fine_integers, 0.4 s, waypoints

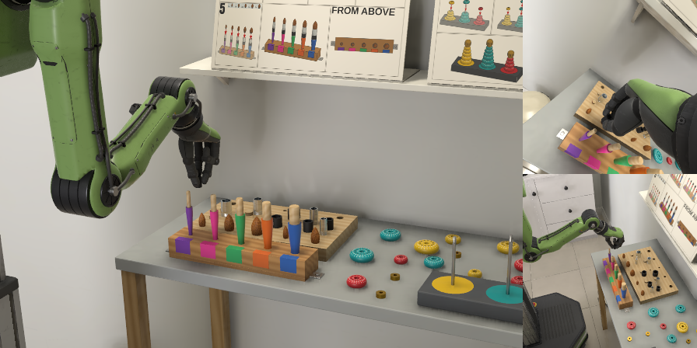R 461 -147 156, 0 0 -100, 100 3 0, 6, tips 15 36 124, 24 58 125, 6 56 125, -10 42 56. Base. Camera -969 -985 707, 85 42 -31, 43 -90 -3
46108,-14711,15634,21890,22485,40,553,1466,3630,12381,2397,5787,12516,621,5579,12487,-1014,4246,5620,0,0,0

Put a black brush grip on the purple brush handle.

43669,-13498,16341,21457,22981,77,0,1656,4908,11965,2226,5014,12227,595,5002,12238,-1013,4301,5554,1,-2,2
